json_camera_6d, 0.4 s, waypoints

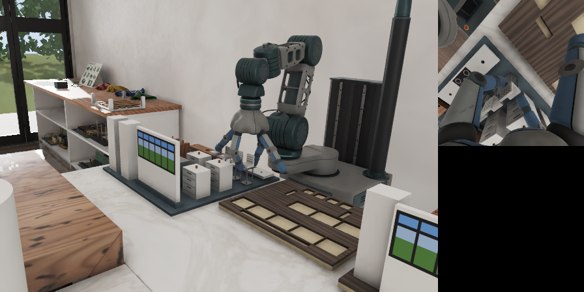R 83 48 1022, -3 96 28, -73 17 -66, 37, tips 0 -28 157, 124 0 138, 0 28 157, -124 0 138. Base. Camera 404, 3 -96 -28
{"arm": {"position": [0.083, 0.048, 1.022], "rotation": [0.686, 0.219, -0.694, -0.728, 0.172, -0.664], "gripper": 0.037, "thumb": [0.000, -0.028, 0.157], "index": [0.124, 0.000, 0.138], "middle": [0.000, 0.028, 0.157], "ring": [-0.124, 0.000, 0.138]}, "base": [0.000, 0.000, 0.000]}

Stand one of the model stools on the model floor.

{"arm": {"position": [0.083, 0.048, 1.022], "rotation": [0.685, 0.218, -0.695, -0.728, 0.171, -0.664], "gripper": 0.026, "thumb": [0.000, -0.022, 0.158], "index": [0.124, 0.000, 0.138], "middle": [0.000, 0.023, 0.157], "ring": [-0.124, 0.000, 0.138]}, "base": [0.000, 0.000, 0.000]}
